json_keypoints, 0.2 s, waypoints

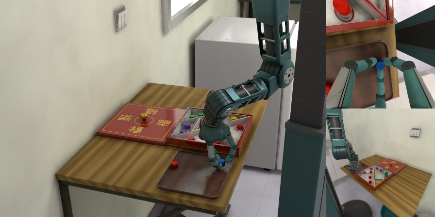R 140 105 33, -17 -14 -97, -92 37 11, 21, tips 0 -19 152, 15 9 152, -17 10 152. Base. Camera -495 1176 820, 57 -70 -43, -79 -61 -4
{"arm": {"points": [160.6, 121.5, 149.7, 158.9, 97.0, 30.5, 120.9, 112.3, 35.0], "thumb": [0.0, -19.4, 151.5], "index": [15.5, 8.9, 151.7], "middle": [-16.8, 9.7, 151.6]}, "base": [0.0, 0.0, 0.000]}

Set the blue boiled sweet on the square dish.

{"arm": {"points": [166.4, 117.5, 178.5, 157.6, 96.2, 59.9, 133.5, 106.8, 62.8], "thumb": [0.0, -14.2, 149.5], "index": [8.8, 5.1, 148.9], "middle": [-10.0, 5.4, 148.6]}}
